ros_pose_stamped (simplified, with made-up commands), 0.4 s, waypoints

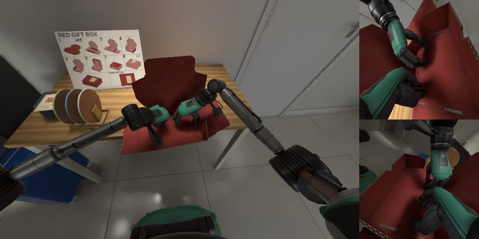R 508 -93 778, 0 0 -100, 4 100 0, 45, tips 14 17 124, 21 76 125, 4 77 125, -12 78 122, -27 80 110. L 517 30 779, 30 17 -94, -58 81 -4, 0, tips 14 -40 123, 20 -51 124, 2 -52 124, -13 -54 120, -28 -55 108. Base. Camera 155 -10 1246, 63 -9 -77, -12 -99 2
right_pose: {position: {x: 0.5079, y: -0.0934, z: 0.7778}, orientation: {x: 0.020, y: 1.000, z: -0.002, w: 0.001}}
right_gripper: {position: 0.0446}
right_thumb: {thumb_x: 0.0145, thumb_y: 0.0169, thumb_z: 0.1240}
right_index: {index_x: 0.0208, index_y: 0.0762, index_z: 0.1253}
right_middle: {middle_x: 0.0038, middle_y: 0.0768, middle_z: 0.1247}
right_ring: {ring_x: -0.0122, ring_y: 0.0775, ring_z: 0.1216}
right_little: {little_x: -0.0273, little_y: 0.0796, little_z: 0.1095}
left_pose: {position: {x: 0.5168, y: 0.0296, z: 0.7786}, orientation: {x: -0.306, y: 0.935, z: 0.036, w: 0.175}}
left_gripper: {position: 0.0000}
left_thumb: {thumb_x: 0.0143, thumb_y: -0.0397, thumb_z: 0.1234}
left_index: {index_x: 0.0202, index_y: -0.0506, index_z: 0.1243}
left_middle: {middle_x: 0.0020, middle_y: -0.0520, middle_z: 0.1245}
left_ring: {ring_x: -0.0126, ring_y: -0.0536, ring_z: 0.1202}
left_little: {little_x: -0.0284, little_y: -0.0550, little_z: 0.1084}
base: {forward: 0.0000, left: 0.0000, turn_left: 0.000}

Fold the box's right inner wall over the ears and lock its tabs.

right_pose: {position: {x: 0.4955, y: -0.1120, z: 0.8678}, orientation: {x: 0.020, y: 1.000, z: -0.009, w: 0.001}}
right_gripper: {position: 0.0616}
right_thumb: {thumb_x: 0.0153, thumb_y: 0.0075, thumb_z: 0.1246}
right_index: {index_x: 0.0213, index_y: 0.0869, index_z: 0.1255}
right_middle: {middle_x: 0.0038, middle_y: 0.0857, middle_z: 0.1247}
right_ring: {ring_x: -0.0122, ring_y: 0.0865, ring_z: 0.1217}
right_little: {little_x: -0.0274, little_y: 0.0883, little_z: 0.1090}
left_pose: {position: {x: 0.5176, y: 0.0337, z: 0.7687}, orientation: {x: -0.308, y: 0.936, z: 0.043, w: 0.166}}
left_thumb: {thumb_x: 0.0212, thumb_y: -0.0767, thumb_z: 0.1013}
left_index: {index_x: 0.0192, index_y: -0.0307, index_z: 0.1133}
left_middle: {middle_x: 0.0052, middle_y: -0.0390, middle_z: 0.1172}
left_ring: {ring_x: -0.0121, ring_y: -0.0504, ring_z: 0.1189}
left_little: {little_x: -0.0285, little_y: -0.0543, little_z: 0.1083}
base: {forward: -0.0001, left: 0.0003, turn_left: 0.000}
